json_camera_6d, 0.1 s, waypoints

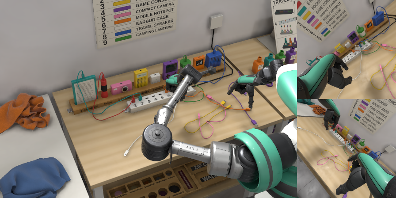R 381 0 1711, -13 81 58, -69 -49 53, 66, tips 15 -7 124, 15 103 124, 6 44 74, -10 40 66, -21 39 59. L 127 -15 1714, -1 74 67, 41 62 -68, 12, tips 15 -28 124, 15 -66 125, 7 -43 75, -10 -41 66, -21 -39 59. Base. Camera 1324, 1 -74 -67
{"right": {"position": [0.381, 0.000, 1.711], "rotation": [-0.714, 0.330, -0.617, -0.688, -0.492, 0.533], "gripper": 0.066, "thumb": [0.015, -0.007, 0.124], "index": [0.015, 0.103, 0.124], "middle": [0.006, 0.044, 0.074], "ring": [-0.010, 0.040, 0.066], "little": [-0.021, 0.039, 0.059]}, "left": {"position": [0.127, -0.015, 1.714], "rotation": [0.914, -0.265, 0.307, 0.406, 0.616, -0.675], "gripper": 0.012, "thumb": [0.015, -0.028, 0.124], "index": [0.015, -0.066, 0.125], "middle": [0.007, -0.043, 0.075], "ring": [-0.010, -0.041, 0.066], "little": [-0.021, -0.039, 0.059]}, "base": [0.000, 0.000, 0.000]}

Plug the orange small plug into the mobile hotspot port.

{"right": {"position": [0.384, 0.000, 1.717], "rotation": [-0.735, 0.323, -0.597, -0.667, -0.505, 0.548], "gripper": 0.055, "thumb": [0.015, 0.001, 0.125], "index": [0.015, 0.095, 0.126], "middle": [0.006, 0.043, 0.074], "ring": [-0.010, 0.040, 0.066], "little": [-0.022, 0.040, 0.059]}, "left": {"position": [0.131, -0.015, 1.712], "rotation": [0.925, -0.266, 0.270, 0.379, 0.612, -0.694], "gripper": 0.012, "thumb": [0.015, -0.027, 0.125], "index": [0.015, -0.067, 0.125], "middle": [0.006, -0.043, 0.074], "ring": [-0.010, -0.041, 0.065], "little": [-0.021, -0.040, 0.059]}, "base": [0.000, 0.000, 0.000]}
